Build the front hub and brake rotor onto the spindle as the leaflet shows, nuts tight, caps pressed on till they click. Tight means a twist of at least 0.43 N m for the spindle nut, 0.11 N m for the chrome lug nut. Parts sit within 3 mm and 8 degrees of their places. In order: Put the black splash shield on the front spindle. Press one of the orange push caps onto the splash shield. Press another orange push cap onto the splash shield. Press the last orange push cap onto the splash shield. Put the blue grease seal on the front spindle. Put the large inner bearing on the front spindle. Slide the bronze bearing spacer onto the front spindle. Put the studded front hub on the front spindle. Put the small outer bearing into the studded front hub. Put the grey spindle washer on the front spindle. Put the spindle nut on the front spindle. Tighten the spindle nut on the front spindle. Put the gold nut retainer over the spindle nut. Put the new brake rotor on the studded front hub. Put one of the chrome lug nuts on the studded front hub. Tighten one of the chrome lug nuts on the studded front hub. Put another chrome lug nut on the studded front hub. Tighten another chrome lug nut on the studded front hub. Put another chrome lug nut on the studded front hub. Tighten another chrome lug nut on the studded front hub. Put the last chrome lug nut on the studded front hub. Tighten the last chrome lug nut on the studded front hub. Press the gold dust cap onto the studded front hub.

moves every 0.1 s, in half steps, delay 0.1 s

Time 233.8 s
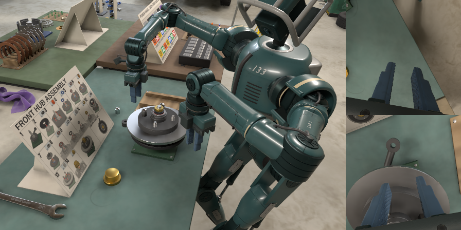C535 R468668523500600500528500596037e503605589 L522652431500600500556500417025e568606372

R447534592500482500500
R449546588500482500500
R452560580500482500500
R458570573500482502500
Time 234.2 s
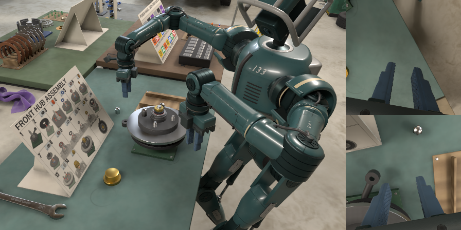C535 R457678542501600499515501599037e507612596 L522651431500600500556500417025e568606372

R468570556502486502500e502522506
R477564540502490502500e498516500
R486556521500492500500
R495544510
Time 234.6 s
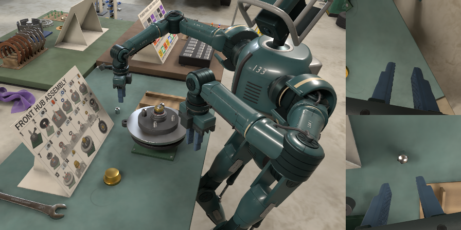C535 R452690551500600500507500600037e507615597 L522652431500600500556500417025e568606372

R498524502
R500508500
hold
hold
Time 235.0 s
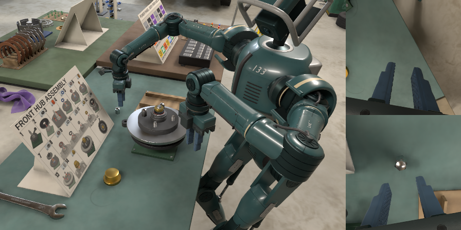C535 R451695552501600500506500600037e506617597 L522652431500600500556500417025e568606372

R492506501500522500500
R484514501500544500500
R480520500500558500500
R480524500502560500500
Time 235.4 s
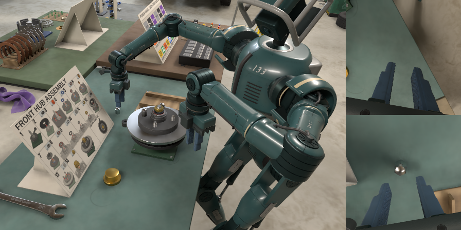C535 R449697552501600499532500595037e505619595 L522652431500600500556500417025e568606372

R484530501502540500500
R492534501500514500500
R496534502
R500532500500500502463
